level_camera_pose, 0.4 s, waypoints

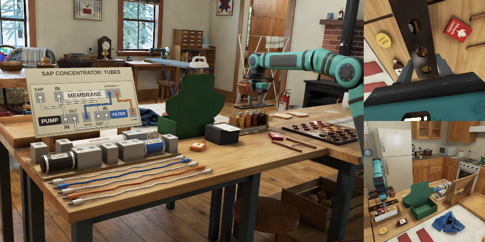R 395 349 1870, 0 100 0, 60 0 -80, 55. Base. Camera 495, 1 24 97, 100 -5 0
R599587717500600500560500420055 B500500500

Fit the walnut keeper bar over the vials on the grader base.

R595591722499600501560501420045
